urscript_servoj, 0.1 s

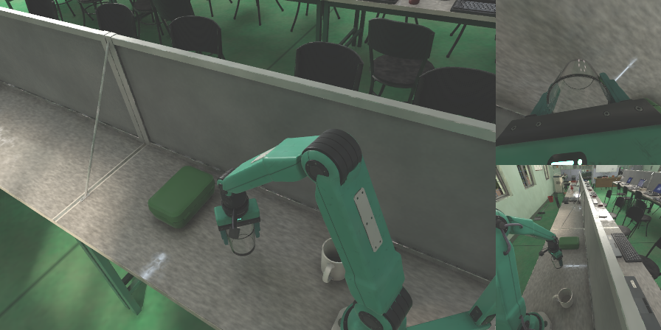R joints -35 19 116 45 35, 324 231 89, 0 0 -100, 0 100 0, 78. Camera -275 258 929, 72 -9 -69, -21 -97 -9
servoj([-0.6181, 0.3356, 2.0303, 0.7774, 0.6184])
rq_move(75)

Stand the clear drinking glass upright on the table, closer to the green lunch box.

servoj([-0.5656, 0.4221, 1.8828, 0.8388, 0.5666])
rq_move(98)
